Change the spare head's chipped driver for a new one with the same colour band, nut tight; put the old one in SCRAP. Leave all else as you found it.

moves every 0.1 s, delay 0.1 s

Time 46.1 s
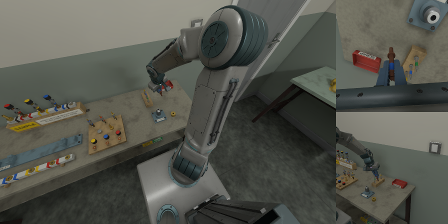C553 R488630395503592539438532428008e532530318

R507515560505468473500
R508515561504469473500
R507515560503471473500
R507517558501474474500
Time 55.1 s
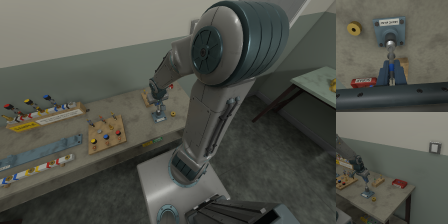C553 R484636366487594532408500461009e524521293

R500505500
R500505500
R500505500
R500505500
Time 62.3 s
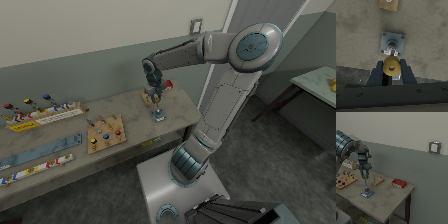C553 R485625364500600500580500560033e553535319

hold
R501500500
R501501500
R501502500
R501504500
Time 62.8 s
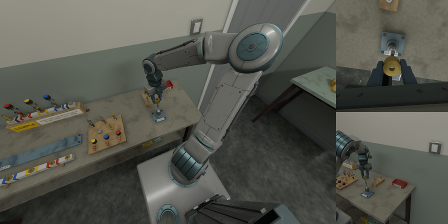C553 R485626364500600500580500560033e553535319

R501505500
R500506500
R500506500
R500505499
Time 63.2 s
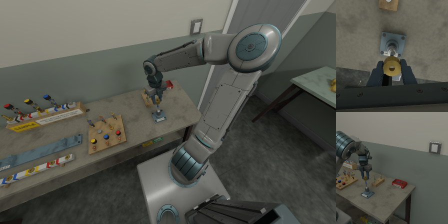C553 R485628364500600500580500560033e553536320

R500505499
R500505500
R500506500
R500506500
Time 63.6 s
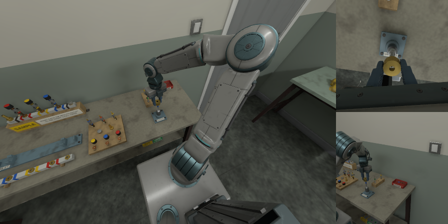C553 R485630364500600500580500560033e553536321

R500505500
R500505500
R501505500
R500505500
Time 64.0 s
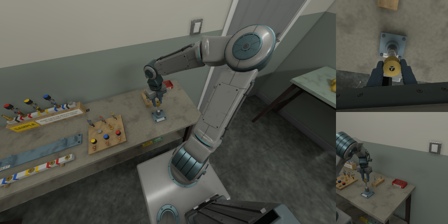C553 R485633364500600500580500560033e552537322

R500505500
hold
hold
hold
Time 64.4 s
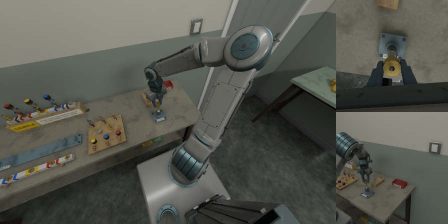C553 R485635364500600500580500560033e552537323

R500509500
R499518500
R499519500
R500513500
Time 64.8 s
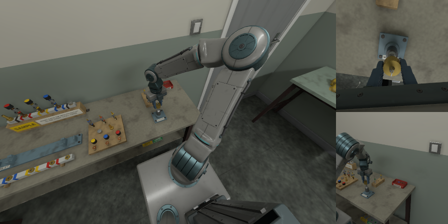C553 R485638364500600500580500559033e552538326

R500508500
R500505500
hold
hold
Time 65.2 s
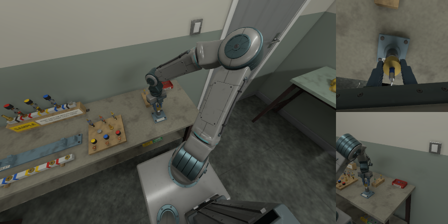C553 R485643364500600500580500560033e551540328

hold
R500500500
R501501500
R501503500
R500504500
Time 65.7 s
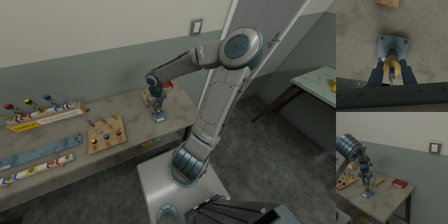C553 R485643364500600500580500560033e551540328

R500506500
R500507500
hold
hold
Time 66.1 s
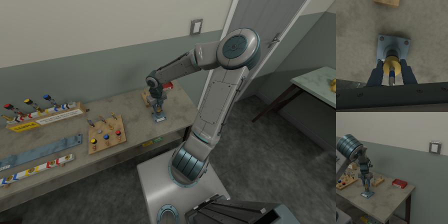C553 R485645364500600500580500560033e550541330

R500502500501525500500
R501502500501550499500
R501501500500562499500
R501501500500563499500
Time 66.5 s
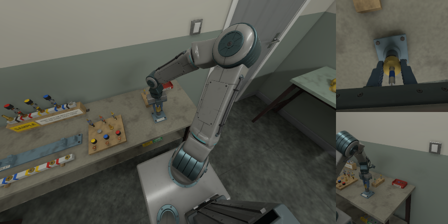C553 R485646364499600500598501519032e546537327

R501501500500563498500
R501501500500563498500
R501501500500563498500
R501501501499562498500
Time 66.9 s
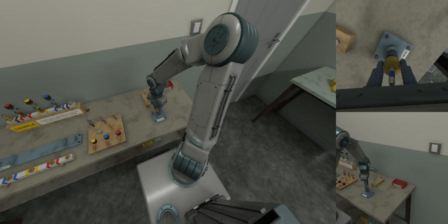C553 R485646364499600501568502427032e533529318

R501501501499562498500
R501501501499562498500
R501501501499563498500
R501501501499563498500
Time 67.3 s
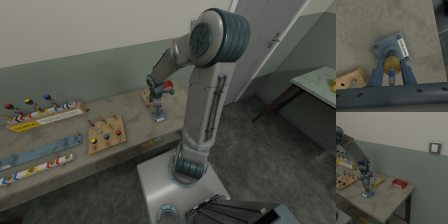C553 R485646364499600501497501400032e526527315

R501501501499562499500e489499498
R501501501499562499500
R501501501500562499500
R501501501500562499500
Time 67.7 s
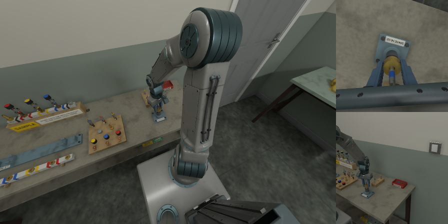C553 R485646364499600500414500450032e520526312

R501501502500562499500
R501501502500563499500
R501501502499563498500
R501501502499562498500
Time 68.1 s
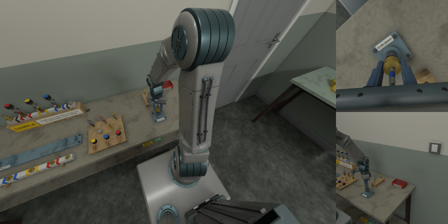C553 R485646364499600500407499537032e516525310

R501501502500562498500e494500499
R502501502500562498500
R502501502499562498500
R502501502499563498500
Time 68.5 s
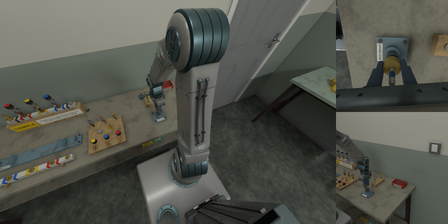C553 R485646364499600501470499595032e513525309

R502501502499563498500
R502500502499562499500
R502500501500562499500
R502500501500558499500
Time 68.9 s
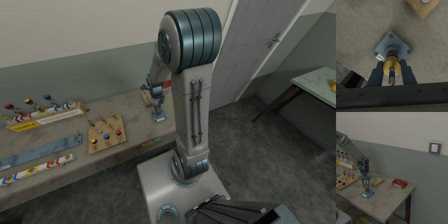C553 R485646364499600501546500589032e510525307

R502500501500538499500
hold
hold
R502500501499500499500
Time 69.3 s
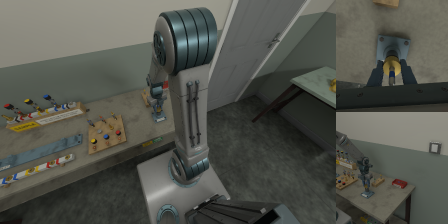C553 R485646364499600501580500560032e508525306

hold
hold
R500500500500500500500
hold
hold
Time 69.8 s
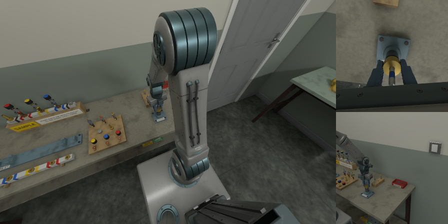C553 R485646364499600500581500559032e508525306

hold
R501500500500500500510
hold
hold
hold
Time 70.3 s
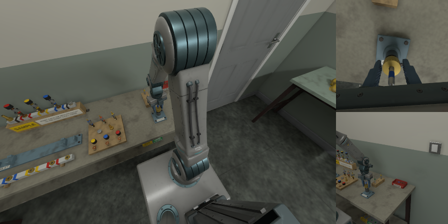C553 R485646364499600500581500559042e508525306

R500500500500498500500
R500500501500479499500
R501500501500455500500
R501500501499441500500
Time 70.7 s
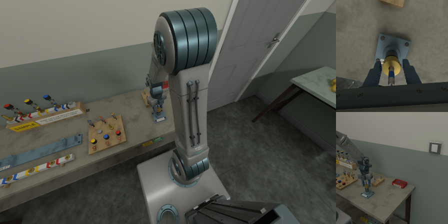C553 R485646364500600500559500581042e509525307

R501500500499438501500
R500500500500438501500
R500500500500438501500
R500500500500438501500
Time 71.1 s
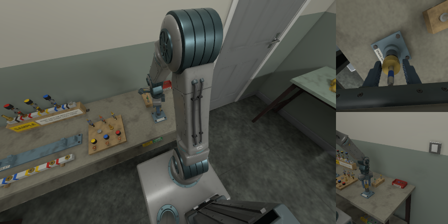C553 R485646364500600500485500599042e511525308

R499500500499438501500
R499500500500437501500
R500500500500437501500
R500500500500438500500e511501505
